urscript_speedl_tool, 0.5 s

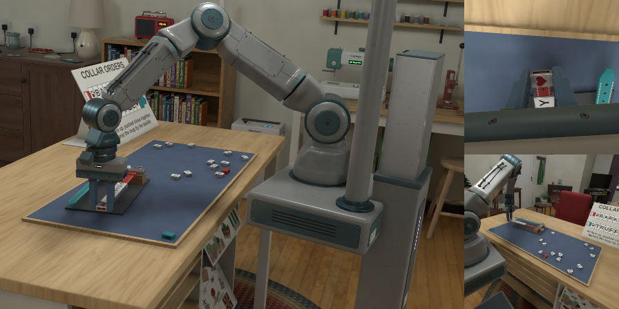R -278 544 1352, 0 100 1, -99 0 11, 27. Camera 601, 2 28 96, 100 -6 0

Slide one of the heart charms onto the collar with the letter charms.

speedl(in_tool([-0.068, 0.000, 0.001, 0.00, 0.00, 0.00]), a=5)
rq_move(167)
